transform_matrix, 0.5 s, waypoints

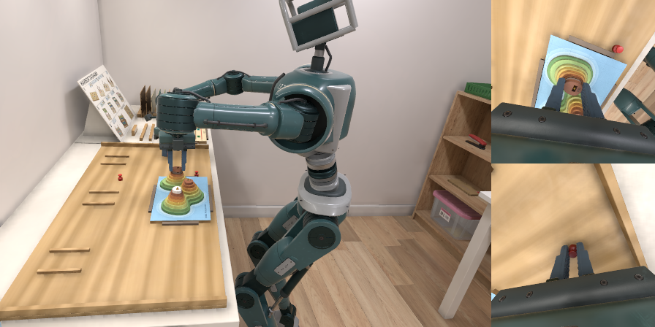R 573 -80 23, 0 -1 -100, 3 -100 1, 14. L 423 142 87, 0 0 -100, -88 -48 0, 30. Base. Camera 10 1054 574, 18 -89 -42, -97 -24 9
right matrix: 1.000 0.030 0.000 0.573 0.030 -1.000 -0.005 -0.080 0.000 0.005 -1.000 0.023; gripper: 0.014
left matrix: 0.481 -0.877 0.002 0.423 -0.877 -0.481 -0.003 0.142 0.004 0.000 -1.000 0.087; gripper: 0.030
base: 0.000 0.000 0.000

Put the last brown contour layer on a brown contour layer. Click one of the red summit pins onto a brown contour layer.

right matrix: 1.000 0.030 0.001 0.573 0.030 -1.000 -0.005 -0.081 0.001 0.005 -1.000 0.023; gripper: 0.000
left matrix: 0.482 -0.876 0.004 0.423 -0.876 -0.482 -0.004 0.142 0.005 -0.002 -1.000 0.082; gripper: 0.019
